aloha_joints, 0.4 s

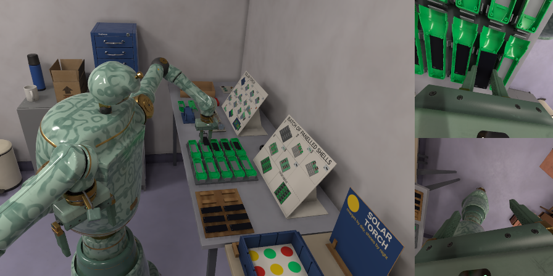R joints 118 93 -62 139 -128 165 -174, 238 -363 317, 1 1 -100, -43 -90 -1, 110. L joints 36 110 -57 113 115 -67 -37, 297 543 76, 0 1 -100, -89 -46 0, 31. Torso joints 295. Base. Camera 600 -789 895, -19 84 -51, 97 25 6
[0.635, 1.928, -1.003, 1.979, 2.010, -1.173, -0.647, 0.28, 2.058, 1.623, -1.086, 2.433, -2.226, 2.879, -3.030, 1.00, 0.295, 0.000, 0.000, 0.000]

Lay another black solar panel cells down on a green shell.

[0.640, 1.918, -1.032, 1.950, 2.004, -1.152, -0.727, 0.23, 2.058, 1.622, -1.086, 2.433, -2.227, 2.880, -3.030, 1.00, 0.295, 0.000, 0.000, 0.000]
